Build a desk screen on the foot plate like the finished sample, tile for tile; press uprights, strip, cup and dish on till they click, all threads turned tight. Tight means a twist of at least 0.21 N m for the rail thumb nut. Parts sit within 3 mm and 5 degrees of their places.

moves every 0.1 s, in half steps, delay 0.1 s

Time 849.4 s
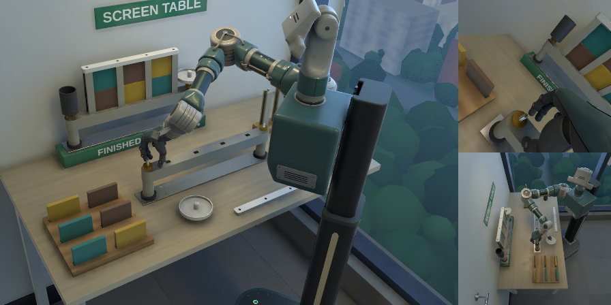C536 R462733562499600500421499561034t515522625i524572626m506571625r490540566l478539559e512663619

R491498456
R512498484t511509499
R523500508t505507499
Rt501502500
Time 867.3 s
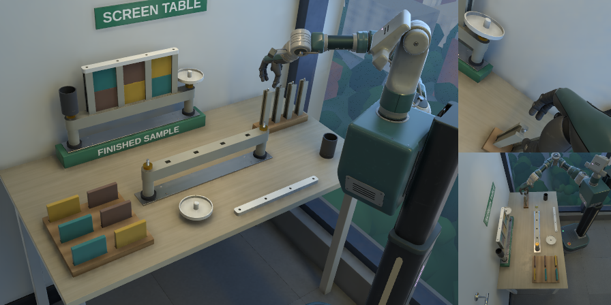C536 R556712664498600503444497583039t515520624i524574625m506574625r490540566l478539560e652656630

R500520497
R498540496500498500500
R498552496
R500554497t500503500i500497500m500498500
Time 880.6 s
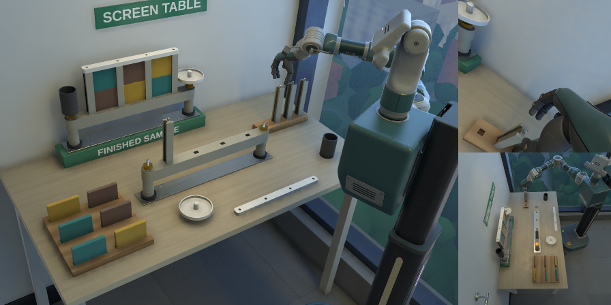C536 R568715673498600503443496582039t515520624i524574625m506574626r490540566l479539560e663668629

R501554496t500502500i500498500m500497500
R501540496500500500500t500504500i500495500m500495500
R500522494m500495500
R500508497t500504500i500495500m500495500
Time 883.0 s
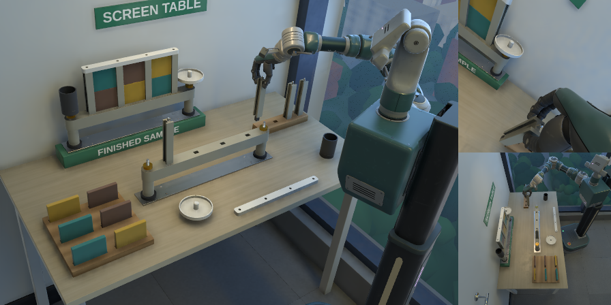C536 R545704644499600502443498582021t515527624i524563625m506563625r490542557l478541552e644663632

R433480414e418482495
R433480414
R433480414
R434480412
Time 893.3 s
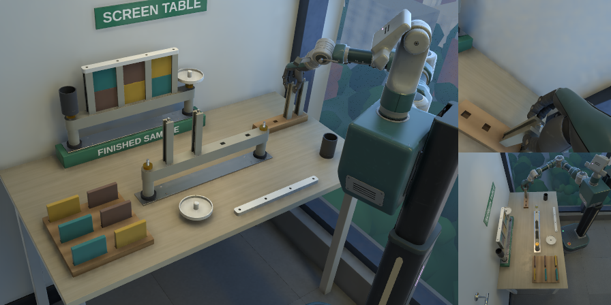C536 R580726681498600502442497582022t515526624i524565625m506563626r490540566l479539559e671671626

R498452496r500500497
R494430489t501517495i499492498r500500497l501501498
R485420478r500500497l501501498
R465432452r500500497l501501498
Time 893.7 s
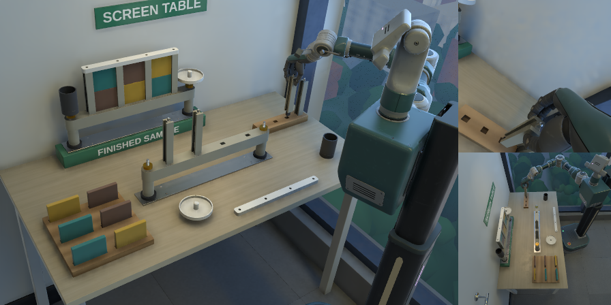C536 R580716680498600502442497582021t515527624i523564625m506563625r490540562l479540556e671669626

R446452429r500500497l500500498
R435468414e465482511
R435476411r500501498l500500498
R435478411
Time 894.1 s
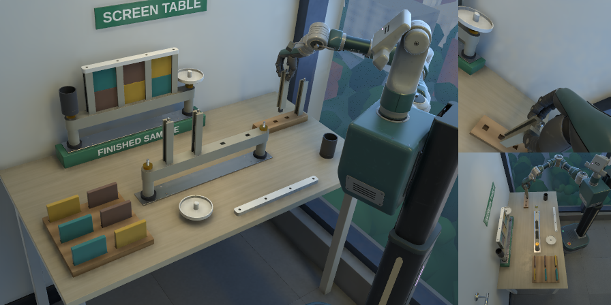C536 R568707666498600503442497582021t515527624i523564625m506563625r491540559l479540553e666667628

R435480411
R434478409r499501499l500501499
R434478409499498499500
R435478411
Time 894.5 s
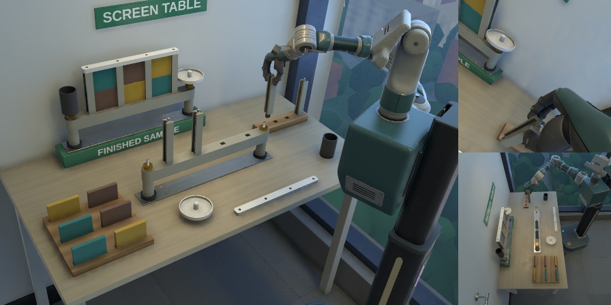C536 R554703648498600503442497582021t515527624i523564625m506563625r490541557l479541552e654664631

R435478411r500501499l500501499
R435478411e418478501
R435478411e415472495
R435478411
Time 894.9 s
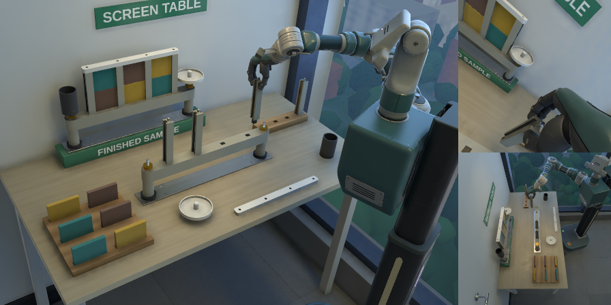C536 R540698629498600502442497581021t515527624i523564625m506563625r490542556l478542551e637660632

R435478411
R435478411
R434478412499498501500
R435480414
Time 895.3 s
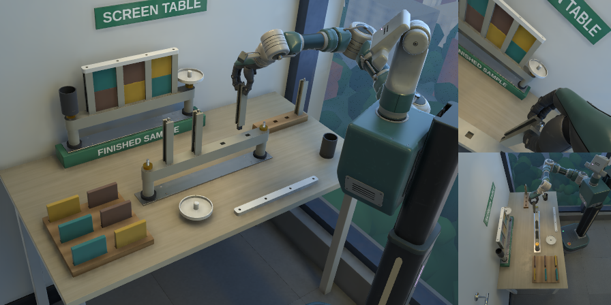C536 R526694611499600502442497581021t515527624i523564625m506563625r490542556l478542551e618654629

R443486420
R461506442
R479524467
R494522486
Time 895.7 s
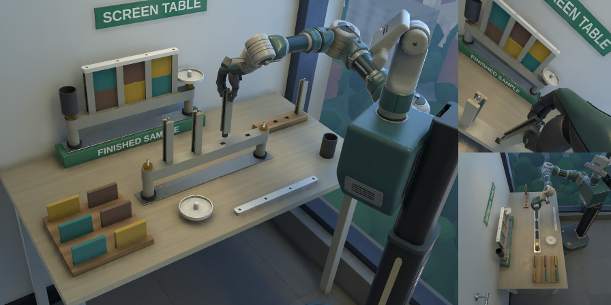C536 R516692598498600502441497581021t515527624i523564625m506563625r490542556l478542551e602652622

hold
hold
hold
R500500497
R500504497500498500500
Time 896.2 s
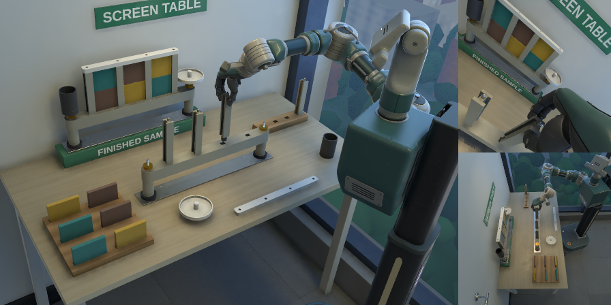C536 R515695597498600502441497581021t515527624i523564625m506563625r490542556l478542551e600653622

R500508497
R501510499501496501500t500516496m500490496r500501499
R500510497
R500508497
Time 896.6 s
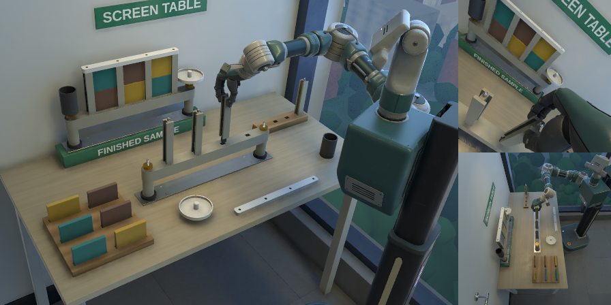C536 R515697597498600502440497580021t515527624i523564625m506563625r490542556l478542551e600654622

R500508497
R500508497
R500510497
R500510497
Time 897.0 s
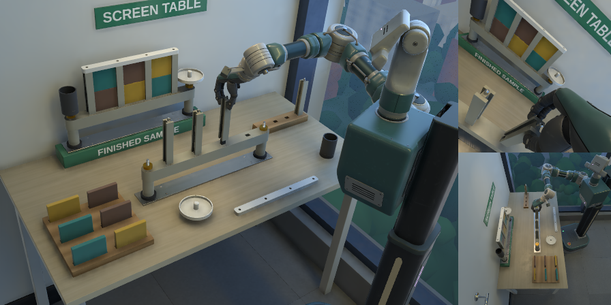C536 R515699597497600502439497579021t515527624i523563625m506563625r490543555l478542551e600655622

hold
hold
hold
R500508497
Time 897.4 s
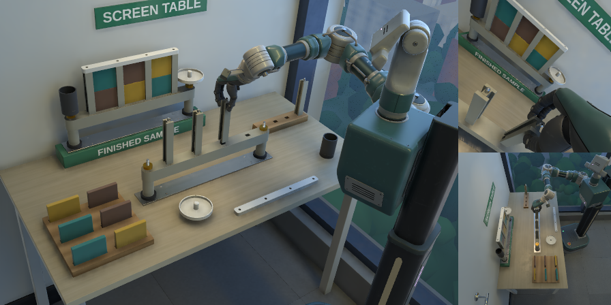C536 R515701597497600502439497579021t515527624i523563625m506563625r490543555l478542551e600656622

R500516497t502527490i498488496m500486493r500500501l500500501
R503520497t504538483i498482493m499481490
R503518497t504539482m499480490
R500520497i497481493m498479490
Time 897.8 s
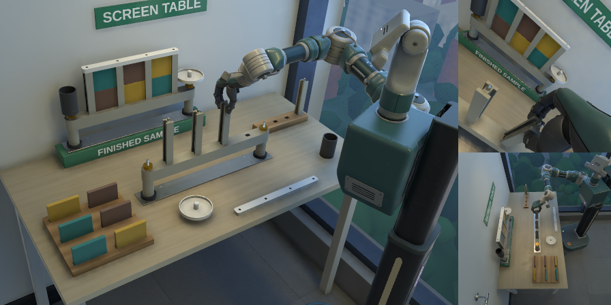C536 R515703597497600502439497579020t515528624i523563625m507562625r490543556l478542551e600657623

R500526497r499500499l501500499
R501532496
R503538497t506539482m502480491
R504538498
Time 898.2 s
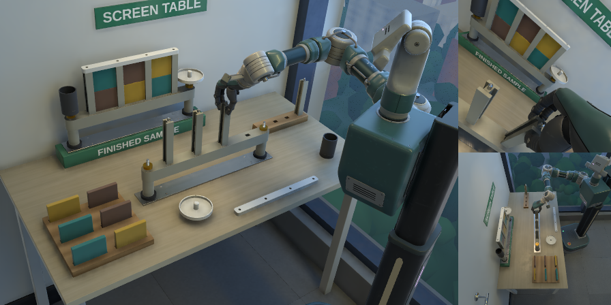C536 R514704597496600503439495579019t513529624i522563625m501562625r490543556l478542551e600658623

R504536498
R503524497
R503512497
R503500497
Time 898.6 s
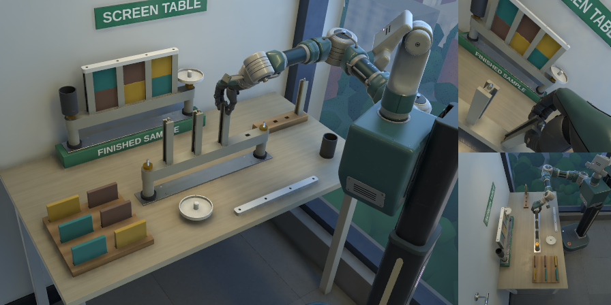C536 R515704597496600503439495579019t514529624i522564625m503562625r490543556l478542551e600658623

R503492497
R504492496
R504492496
hold
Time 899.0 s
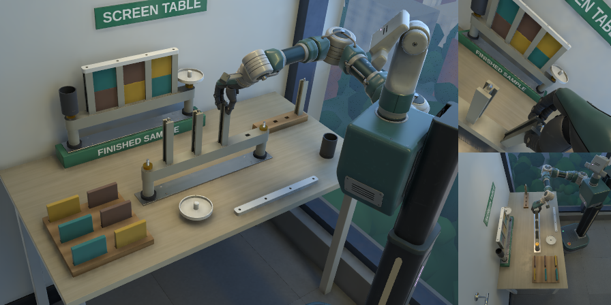C536 R515704597498600502439497579019t514528624i522564625m503562626r490543556l478542551e600657623

hold
R503492497t502521494i500490497m502489496
R503490497t500499500i500499500m500499500
Ri500501500m499501500
R501488496t500499499i499501499m499501499
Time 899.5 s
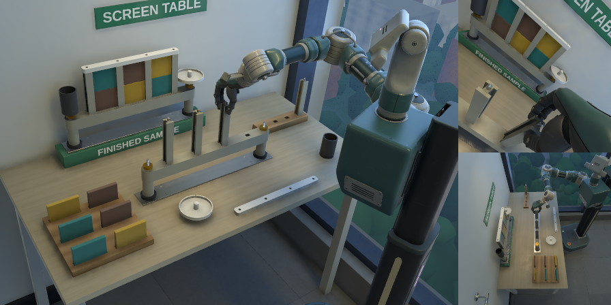C536 R515703597497600502439497579022t514527624i522565626m503564627r490543556l478542551e600657623

R501482496t500499499i499502499m499501499
R500474497i499500500
R501450499t500494500i500506500m500506499r500499502l500499501
R507432507t500493500i501508500m502510499r500499504l500498504
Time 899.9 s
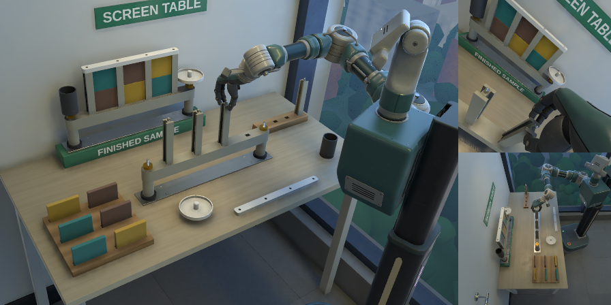C536 R515700597497600502439497579025t514526623i521567625m502566626r490543556l478542551e601655622

R531448534t500495501i502507500m503508500l501497504
R555484564i502502500m503503500r500499506l501499505
R569508582500502500500t501500501
R572518585r500500504l500500503
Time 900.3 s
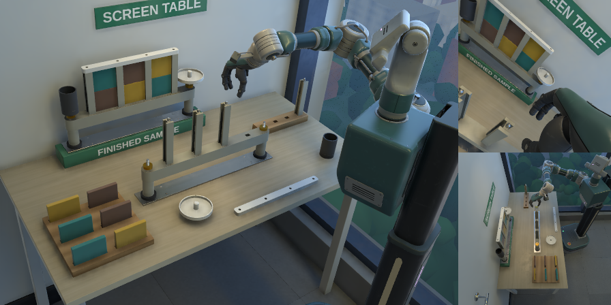C536 R523691606497600502439497579039t514520624i523574625m505574625r490541562l479539556e609652625

R569522582m501500500r500500502
R569520582r500500502l500500502
R569520582501502499500
R570520581r500500502l501500501e595518506
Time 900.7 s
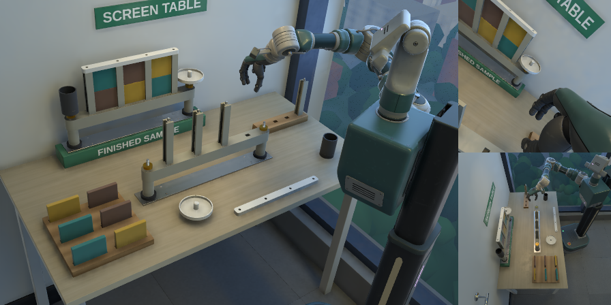C536 R536695622497600502440497580039t515520625i523574625m506574625r490541564l478539558e629657631

R570520581
R570518583
R570520583500502500500
R570520583
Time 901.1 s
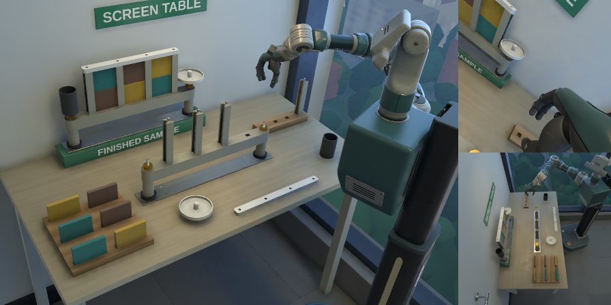C536 R553700642498600502441497580039t515520625i523574625m506574625r490541566l479539559e648661631

R569520582503502500500
R569520582503502500500
R570520581
R570520583
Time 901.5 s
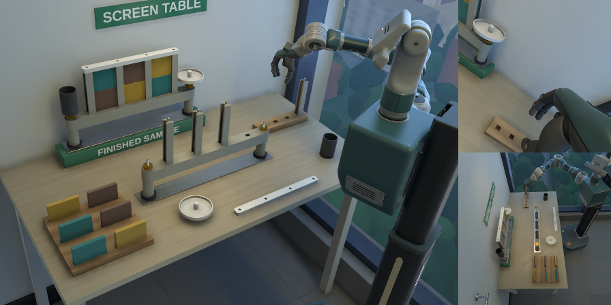C536 R567705660498600502442497581039t515520625i523574625m506574625r490541566l479539559e663666628

R570520583500502500500
R569520582
R568518579501502499500
R564516575
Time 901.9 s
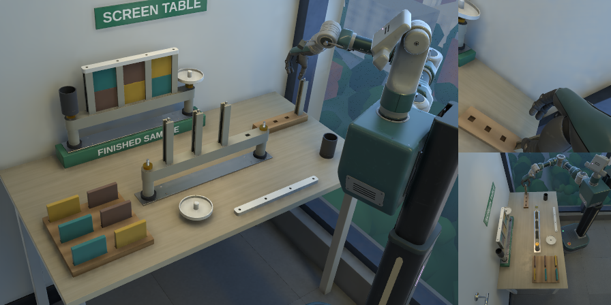C536 R582709678498600502442497582039t515520625i523574625m506574625r490541566l479539559e673668625

R552512559
R536510541
R518504519
hold
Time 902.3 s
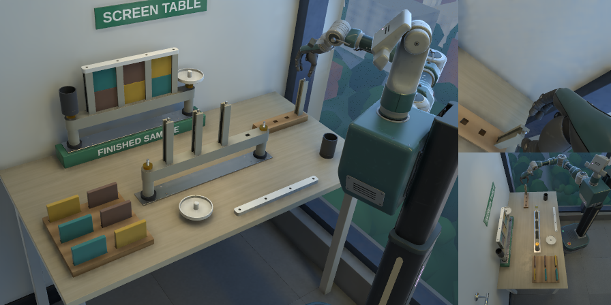C536 R592712690498600502442497582039t515520625i523574625m506574625r490541566l479539559e676669623

R500498497
hold
R501502496
R500520494
R501542493
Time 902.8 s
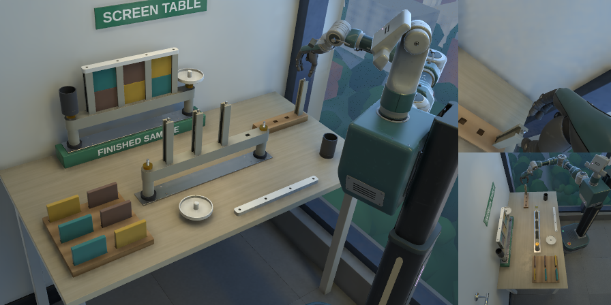C536 R592713690498600503443497582039t515520625i523574625m506574625r490541566l479539559e676669623

R501556493
R501554496t500503500i500498500m500497500
R500538497t500506500i500496500m500495500e497500503
R500522497i500496500m500495500e500498503
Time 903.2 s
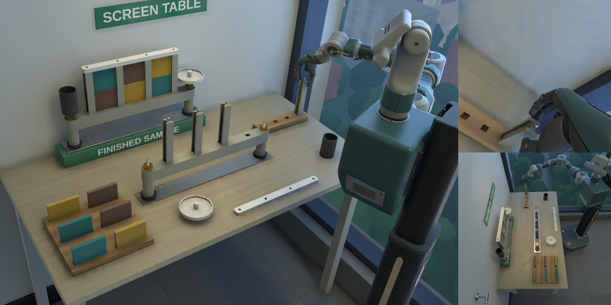C536 R593724690499600502443497582036t515522625i523573625m506572625r490541566l479539559e677671623

R498508496t500505500i500496500m500495500e500498503
R501504496t500505500i500496500m500495500
R500500497t500505500i500496500m500495500
R500502497t500505500i500496500m500498500
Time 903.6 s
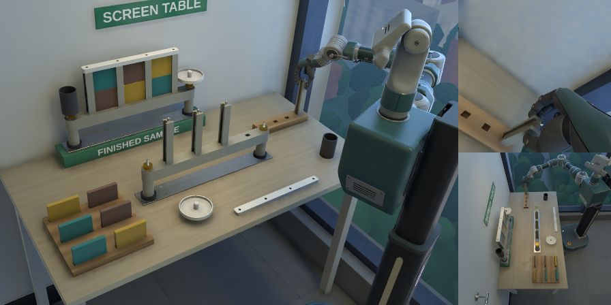C536 R592726690498600503443497582025t515527625i523568625m506567625r490541566l479539559e676670623

Rt500501500i501500500
Rt500507498i500498500m500497499r500500499
Rt501514495i499495498m500493497r500500497l500500497
Rt501518494i499492498m499491497
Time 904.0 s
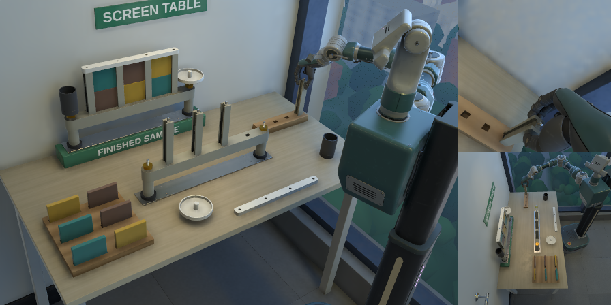C536 R592726690498600503443497582023t515528625i524567625m506566626r490541566l479539559e676671623

R501496496m499491497r500500497l501500497
R501476496i499492498r500500497l501501498
R498452496l501501498
R489434482r500500497l500500498
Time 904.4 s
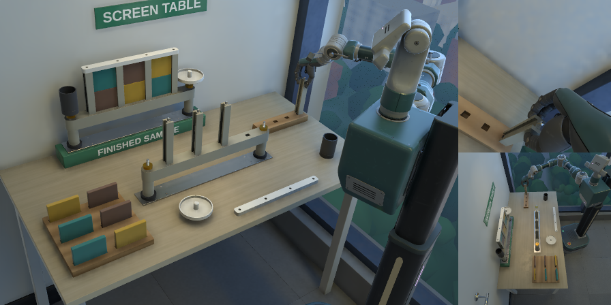C536 R593724690498600503443497582021t515530624i524566625m506565625r490541562l479540556e676670623

R477430463l500500498
R458440439r500501497l500500498
R444458419
R437468409r500501497l500501498
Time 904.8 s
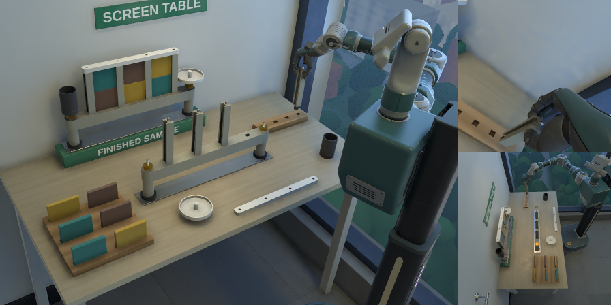C536 R586711681498600503443497582021t515530624i524566625m506565625r490541559l479540553e676669623

R438468408
R438466408e467484513
R438468408r500501499l500501499e458482516
R438468408e451484518
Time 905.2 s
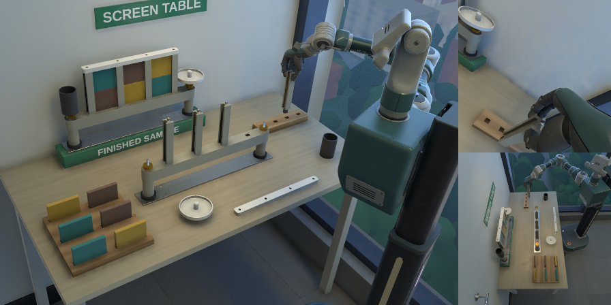C536 R573705662498600503443497582021t515530624i524566625m506565625r490542557l478541551e670667626

R437468409e446484518
R437466409e438480517
R438468408e433476514
R438468408
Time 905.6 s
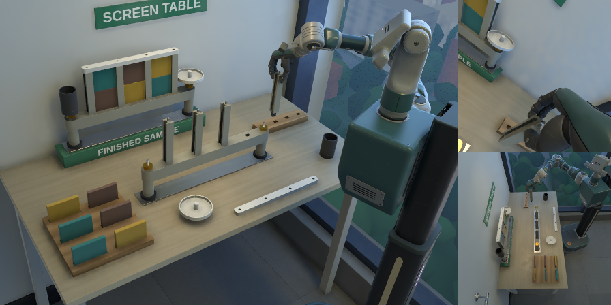C536 R560698644498600503443497582021t515530624i524566625m506565625r490542556l478542551e658663630

R440468409
R440468409
R440470409
R440482412500498500500
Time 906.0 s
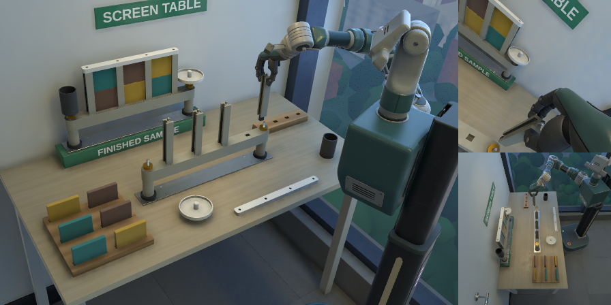C536 R546692625498600503443497582021t515530624i524566625m506565625r490542556l478542551e641657631

R444498419
R464520445e447492492
R485534472
R500526492
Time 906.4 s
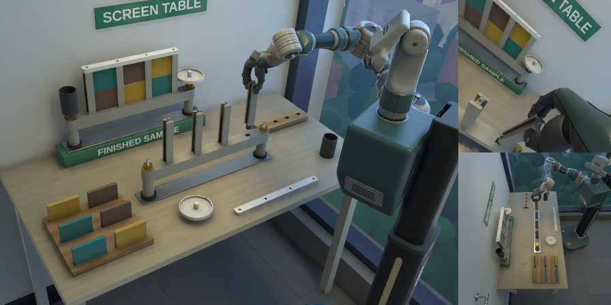C536 R536693611499600503442497582021t515530624i524566625m506565625r490542556l478542551e624654630

R501510496
hold
hold
hold
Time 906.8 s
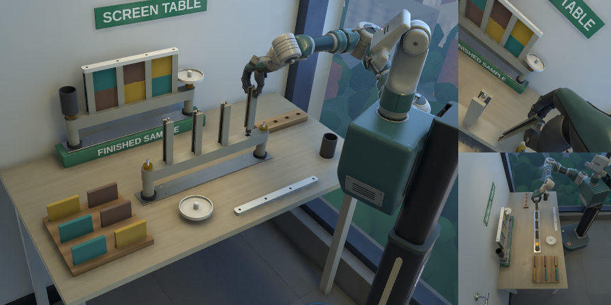C536 R537695611499600503442497582021t515530624i524566625m506565625r490542556l478542551e624655630

hold
R500504497
R500508497503498500500
R500510497506496500500
R500508497
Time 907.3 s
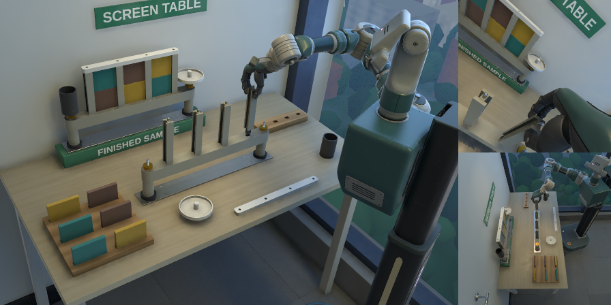C536 R536696611499600504442496581021t515530624i524566625m506565625r490542556l478542551e624655630

R500508497
R500508497
R500508497
R500510497
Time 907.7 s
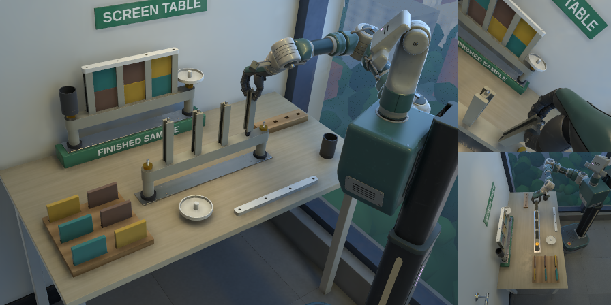C536 R536698611499600505441495580021t515530624i524566625m506565625r490542556l478542551e623656630

R501510496
R501506496
R500502497
hold
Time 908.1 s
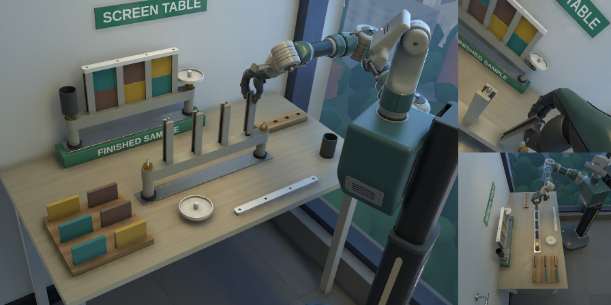C536 R536700611499600505441495580021t515530624i524566625m506565625r490542556l478542551e623657630

hold
hold
R500506497t502520494i498489497m500489496
R500516497t503532487i498483494m500483492l501500501
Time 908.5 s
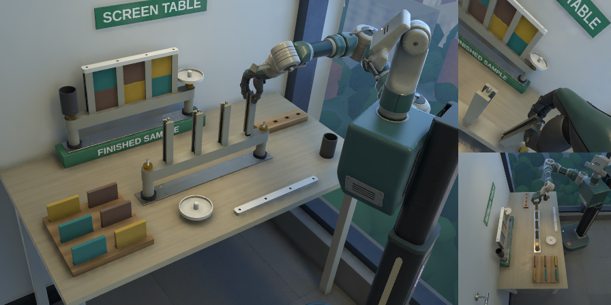C536 R536701611499600505441495580021t515530624i524566625m506565625r490542556l478542551e623657630

R501520496t504537483i498480493m499480491
R503518497t505538482
R500518497
R500528497m500480490r499501500l500500499
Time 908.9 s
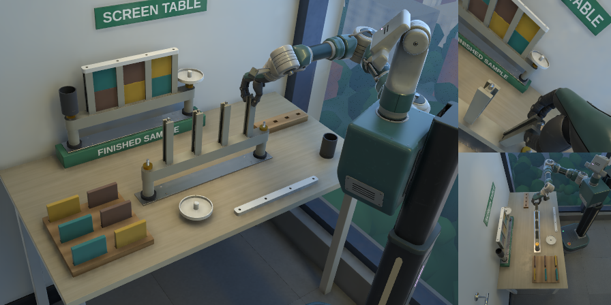C536 R536704611498600506441494580020t515530624i524565625m506565625r490542556l479542551e623658630

R501534499i497480492
R504538498t505538481i497481493m499481491
R504540498
R501536496
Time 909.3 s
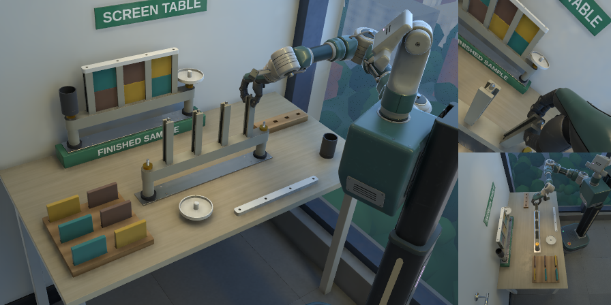C536 R536704611497600506441493581019t516531624i524565625m508565624r489543556l478542551e623659631

R500524497
R500512497
R500500497
R500492497
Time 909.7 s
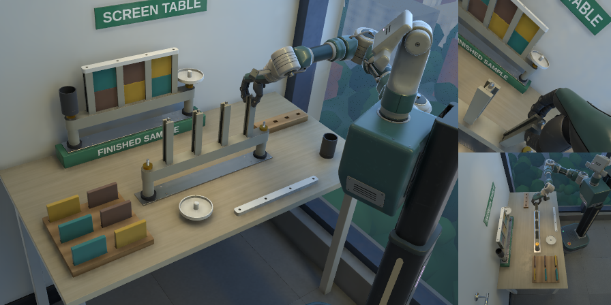C536 R536704611497600506441494580019t515531623i524566625m506565624r489543556l478542551e623659630

R501492496
R501492496
hold
hold
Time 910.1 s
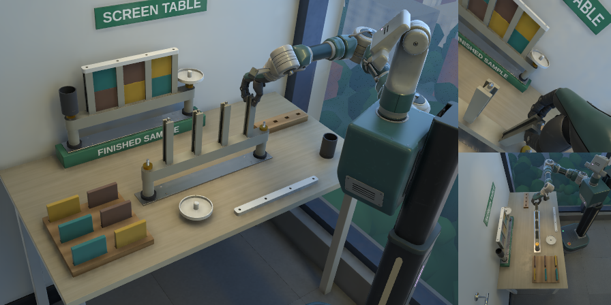C536 R536704611499600505441495580020t515531624i524565625m506565625r489543556l478542551e623659630

Rt502521493i499490497m499490496
R498490496t500499500i500499500m500499500
Ri500501500m500501500
R500488494t500499500i500502500m500502500
R501484496t500500499i500502500
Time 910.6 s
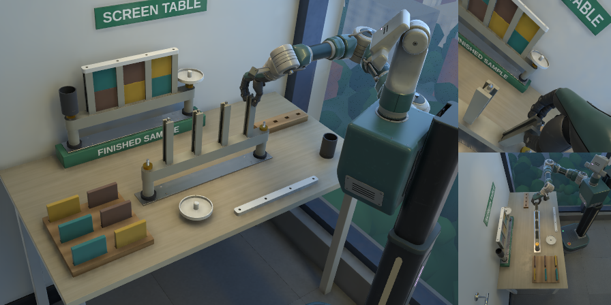C536 R536703611498600505441495580023t515528624i524566625m506566625r489543556l478542551e623658630

R501472499t500498500i500502500m500502500
R499446499t500492500i500507500m500506499r500498503l500499503
R490424499i500506500m500506500r500499503
R462424503500502500500t500495500i500503500m500503500r500498507l501498506
